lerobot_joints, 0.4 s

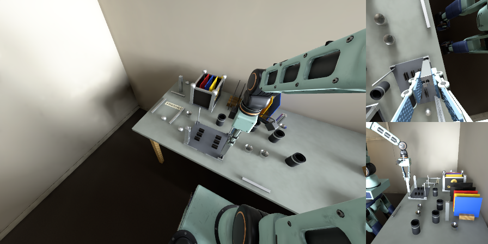R joints -8 0 12 130 0 52 110, 328 108 228, -2 -1 -100, -100 1 2, 24. Torso joints 389. Base. Head 28 52. Camera -14 170 698, 54 29 -79, 47 -88 0
{"j1.pos": -7.5, "j2.pos": -0.2, "j3.pos": 12.3, "j4.pos": 129.7, "j5.pos": 0.1, "j6.pos": 52.0, "j7.pos": 110.1, "grip.pos": 17, "t1.pos": 388.8, "forward.pos": 0.0, "left.pos": 0.0, "turn_left.pos": 0.0, "pan.pos": 28.0, "tilt.pos": 52.0}

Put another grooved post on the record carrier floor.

{"j1.pos": -7.9, "j2.pos": 5.7, "j3.pos": 12.3, "j4.pos": 133.7, "j5.pos": -1.7, "j6.pos": 42.1, "j7.pos": 111.8, "grip.pos": 0, "t1.pos": 388.8, "forward.pos": -0.1, "left.pos": -0.1, "turn_left.pos": 0.0, "pan.pos": 28.0, "tilt.pos": 52.0}
